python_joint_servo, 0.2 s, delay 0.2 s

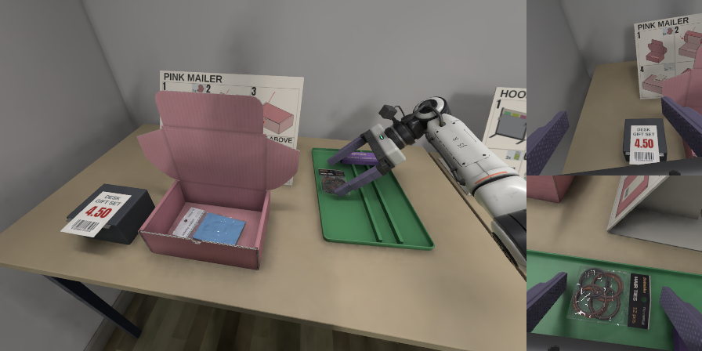R joints 67 28 -37 43 -93 94 -77, 627 -212 34, 6 67 -74, 100 -10 -1, 128. L joints -16 78 80 139 -92 95 34, 371 394 330, 87 5 -50, 1 -100 -7, 128. Torso joints 231. Base. Head 0 40. Camera 155 0 430, 77 0 -64, 0 -100 0
right.servo_j([1.178, 0.489, -0.639, 0.755, -1.621, 1.639, -1.352])
right.gripper.move(0.128)
left.servo_j([-0.285, 1.364, 1.388, 2.427, -1.603, 1.666, 0.600])
left.gripper.move(0.128)
torso.move(0.231)
base.move(0.000, 0.000, 0.000)
head.move(-0.001, 0.699)

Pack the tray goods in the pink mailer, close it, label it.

right.servo_j([1.159, 0.484, -0.644, 0.752, -1.623, 1.617, -1.364])
